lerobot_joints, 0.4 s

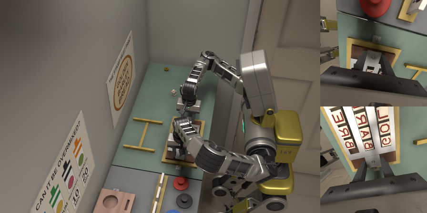R joints 93 45 -80 122 99 -99 -6, 354 -148 42, 0 0 -100, 99 -11 0, 40. L joints 131 22 -124 111 -57 65 -27, 379 76 42, 0 0 -100, 99 -11 0, 40. Torso joints 368. Base. Camera 345 1084 1382, 8 -70 -71, -99 -10 -2
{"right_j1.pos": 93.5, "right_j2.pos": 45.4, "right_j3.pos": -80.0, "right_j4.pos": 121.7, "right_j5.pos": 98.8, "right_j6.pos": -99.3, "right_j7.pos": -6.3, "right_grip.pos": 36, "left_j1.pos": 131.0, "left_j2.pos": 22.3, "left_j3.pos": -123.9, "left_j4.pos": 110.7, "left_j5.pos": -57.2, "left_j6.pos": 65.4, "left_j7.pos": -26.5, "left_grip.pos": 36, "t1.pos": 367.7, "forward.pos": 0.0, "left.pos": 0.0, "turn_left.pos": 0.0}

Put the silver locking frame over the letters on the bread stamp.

{"right_j1.pos": 92.7, "right_j2.pos": 45.7, "right_j3.pos": -80.5, "right_j4.pos": 122.0, "right_j5.pos": 97.8, "right_j6.pos": -98.6, "right_j7.pos": -6.5, "right_grip.pos": 46, "left_j1.pos": 130.4, "left_j2.pos": 22.1, "left_j3.pos": -124.4, "left_j4.pos": 110.9, "left_j5.pos": -57.9, "left_j6.pos": 64.6, "left_j7.pos": -26.3, "left_grip.pos": 46, "t1.pos": 367.8, "forward.pos": 0.0, "left.pos": 0.0, "turn_left.pos": 0.0}
